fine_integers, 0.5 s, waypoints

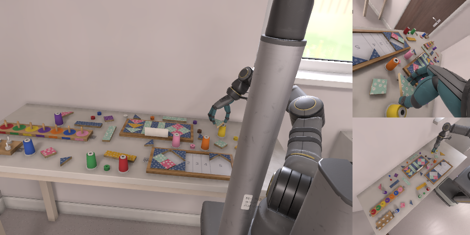R 551 115 95, 1 -7 -100, -14 99 -7, 37, tips 13 13 105, 21 63 106, 6 63 106. Base. Camera -373 271 567, 89 3 -46, 7 -100 7
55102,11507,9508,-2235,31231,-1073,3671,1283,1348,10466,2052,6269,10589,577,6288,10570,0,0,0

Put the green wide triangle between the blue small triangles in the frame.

47960,11578,9506,-11906,28540,-1642,2198,1288,1626,10451,2031,6191,10567,573,6158,10549,-4,-11,0
